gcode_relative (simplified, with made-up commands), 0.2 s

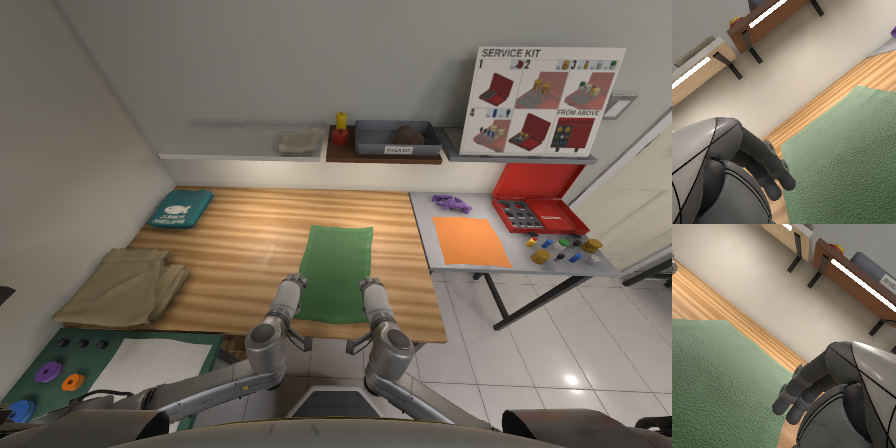R 427 -93 62, 41 2 -91, 91 5 41, 40, tips 14 23 134, 25 78 136, 6 79 136, -11 79 131. L 437 112 62, 41 -5 -91, -90 12 -41, 40, tips 14 -22 134, 25 -79 136, 6 -79 135, -11 -79 131. Base. Head 0 48. Camera 131 0 737, 67 0 -75, 0 -100 0

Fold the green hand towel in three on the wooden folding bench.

T1 G91 G1 X1.9 Y0.7 Z-11.7 A0.0 B-0.7 C0.0 S40.0
T2 G91 G1 X1.9 Y-1.2 Z-11.0 A-0.2 B-0.2 C0.0 S40.0
